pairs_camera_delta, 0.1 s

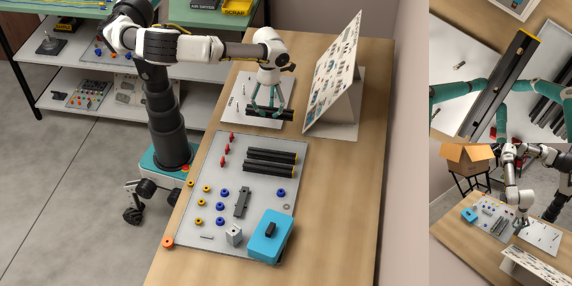R 192 -110 1826, 10 69 72, -27 71 -65, 32, tips 0 -25 200, 17 12 200, -18 12 199. Base. Camera 1375, -9 -68 -72

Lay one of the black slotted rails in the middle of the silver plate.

position x=-8 y=-33 z=+32 rotation rx=+0.2 ry=-0.1 rz=+0.1 grip=-15 thumb thumb_x=+0 thumb_y=+18 thumb_z=-5 index index_x=-7 index_y=-13 index_z=-4 middle middle_x=+6 middle_y=-11 middle_z=-3 | base forward=+0 left=+0 turn_left=+0.0
